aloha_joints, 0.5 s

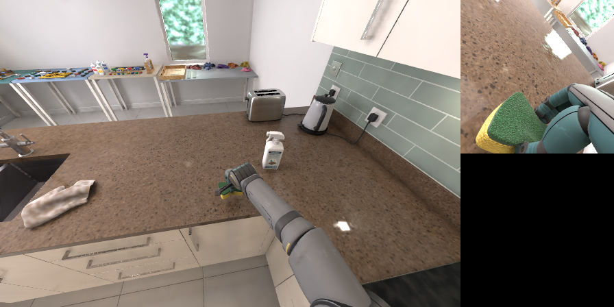R joints -72 44 35 67 -34 39 15, 13 605 93, 0 0 -100, -9 100 0, 27, tips 12 16 105, 17 55 106, 4 56 106. Torso joints 551. Base. Head 81 43. Camera -48 242 618, 12 72 -68, 99 -16 0
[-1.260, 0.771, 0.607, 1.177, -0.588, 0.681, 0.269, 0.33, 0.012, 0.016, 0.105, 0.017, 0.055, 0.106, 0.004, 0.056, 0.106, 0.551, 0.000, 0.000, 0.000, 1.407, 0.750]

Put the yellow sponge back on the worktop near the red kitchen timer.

[-1.243, 0.736, 0.626, 1.181, -0.568, 0.714, 0.254, 0.20, 0.013, 0.022, 0.104, 0.018, 0.051, 0.105, 0.004, 0.051, 0.105, 0.551, 0.000, 0.000, 0.000, 1.404, 0.750]
